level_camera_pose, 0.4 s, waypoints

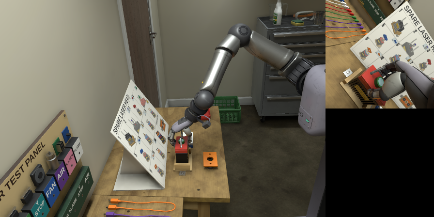R 12 635 830, 2 100 -2, -100 2 2, 41, tips 12 11 105, 17 65 105, 4 65 105, -11 63 102. Base. Camera 734, -5 49 87, 100 10 0
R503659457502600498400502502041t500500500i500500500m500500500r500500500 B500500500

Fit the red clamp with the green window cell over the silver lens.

R503659457501600499400501502042t500499500i500501500m500502500r500502500
